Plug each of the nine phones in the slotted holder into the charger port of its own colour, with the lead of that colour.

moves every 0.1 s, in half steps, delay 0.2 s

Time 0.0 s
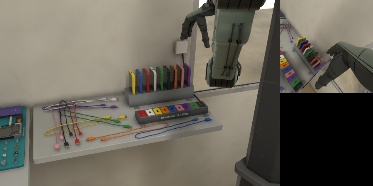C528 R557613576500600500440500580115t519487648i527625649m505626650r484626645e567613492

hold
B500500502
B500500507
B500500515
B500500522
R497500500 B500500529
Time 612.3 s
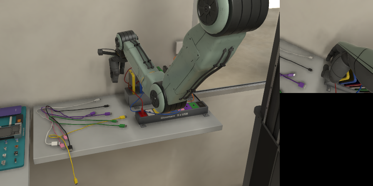C528 R469660573488599498482500598006t522538628i524574631m508552589r486549580e522623470

R500542500e500540500
R500540500e500540500
R500538500e500540500
R499538499e500540500
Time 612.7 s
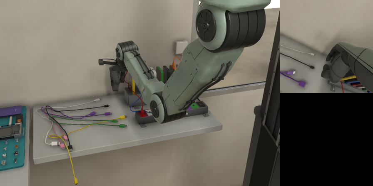C528 R469670573488599498482500598006t522538628i524574631m508552589r486549580e522633470

R499538499e500540500
R500534500e500540500
R501522499e499536501
R500508500
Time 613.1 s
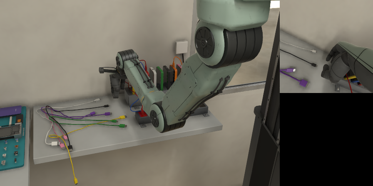C528 R468679573488599498482500598006t522538628i524574631m508552589r486549580e522642470

R500500500
hold
hold
hold
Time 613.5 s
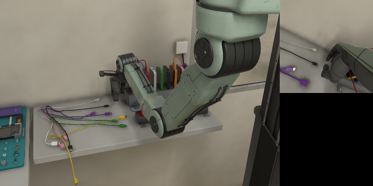C528 R468682573488599498482500598006t522538628i524574631m508552589r486549580e522646470

R500502500
hold
hold
hold
hold
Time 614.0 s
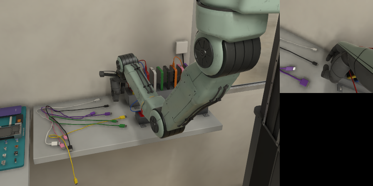C528 R469682573488599498482500598006t522538628i524574631m508552589r486549580e522646470

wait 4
R493504499
R483510495
R470516492
R460520488
R454524486501502499500
R455526487
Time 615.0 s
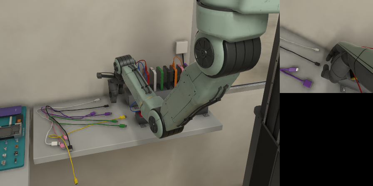C528 R465684572488599498482500598006t522538628i524574631m508552589r486549580e520646470

R468526491500502500500
R481522494
R494516498
R500510500
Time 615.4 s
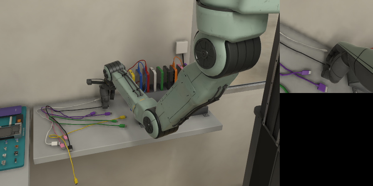C528 R456690569489599498483500599006t522538628i524574631m508552589r486549580e516645469

hold
hold
Rt500502500i500497500
Rt500503500i500495500
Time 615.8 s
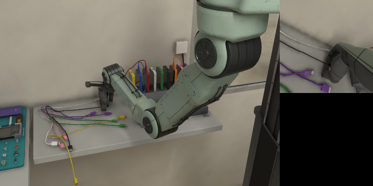C528 R455692569488599498483500599005t522538628i524574630m508552589r486549580e516645468

hold
Rt500503501i500496501
Rt500503501i500496501
Ri500496500
Rt500504500i501495500
